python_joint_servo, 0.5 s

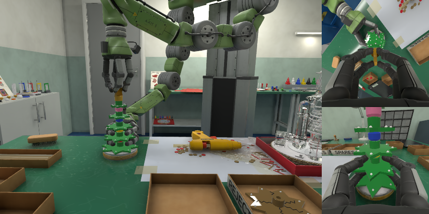R joints -1 6 6 56 121 -57 -12, 600 -4 52, 67 74 -6, 74 -67 0, 30, tips 18 -23 146, 18 23 146, -18 23 146, -18 -23 146. L joints -21 33 42 37 122 146 54, 604 0 218, 0 1 -100, -2 100 1, 3, tips 19 8 146, 18 -11 146, -18 -8 145, -18 11 145. Torso joints 718. Base. Camera 936 532 270, -69 -70 -18, -72 70 1
right.servo_j([-0.023, 0.098, 0.100, 0.978, 2.115, -1.002, -0.209])
right.gripper.move(0.030)
right.move_thumb(0.018, -0.023, 0.146)
right.move_index(0.018, 0.023, 0.146)
right.move_middle(-0.018, 0.023, 0.146)
right.move_ring(-0.018, -0.023, 0.146)
left.servo_j([-0.363, 0.568, 0.732, 0.646, 2.122, 2.540, 0.939])
left.gripper.move(0.003)
left.move_thumb(0.019, 0.008, 0.146)
left.move_index(0.018, -0.011, 0.146)
left.move_middle(-0.018, -0.008, 0.145)
left.move_ring(-0.018, 0.011, 0.145)
torso.move(0.718)
base.move(0.000, 0.000, 0.000)

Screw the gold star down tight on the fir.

right.servo_j([-0.022, 0.104, 0.087, 0.961, 2.124, -1.008, -0.225])
right.move_thumb(0.018, -0.023, 0.147)
right.move_middle(-0.018, 0.022, 0.146)
left.servo_j([-0.361, 0.544, 0.866, 0.480, 2.209, 2.424, 0.084])
left.gripper.move(0.000)
left.move_thumb(0.019, -0.002, 0.141)
left.move_index(0.018, 0.003, 0.140)
left.move_middle(-0.018, 0.006, 0.139)
left.move_ring(-0.018, -0.002, 0.139)
